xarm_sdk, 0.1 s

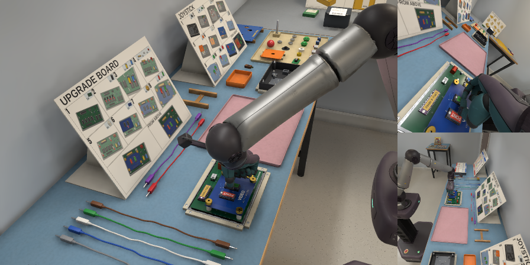R 485 182 43, 0 1 -100, 1 -100 -1, 0, tips 17 39 107, 19 51 108, 7 44 75, -10 40 66, -22 39 60. Base. Camera 276 859 693, 33 -75 -57, -92 -39 -3
arm.set_servo_cartesian([484.6, 181.6, 43.2, -179.7, 0.2, 0.4])
arm.set_gripper_position(0)
arm.move_thumb(17.4, 38.7, 106.9)
arm.move_index(19.5, 51.5, 108.3)
arm.move_middle(6.6, 43.6, 74.6)
arm.move_ring(-9.8, 40.1, 66.1)
arm.move_little(-21.6, 39.0, 59.7)
base.move(0.0, 0.0, 0.0)

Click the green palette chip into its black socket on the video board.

arm.set_servo_cartesian([484.6, 182.2, 39.4, -179.7, 0.2, 0.4])
arm.move_thumb(17.4, 39.7, 105.9)
arm.move_index(19.5, 49.5, 107.3)
arm.move_middle(6.6, 44.0, 73.9)
arm.move_ring(-9.8, 40.2, 65.9)
arm.move_little(-21.4, 39.0, 59.8)
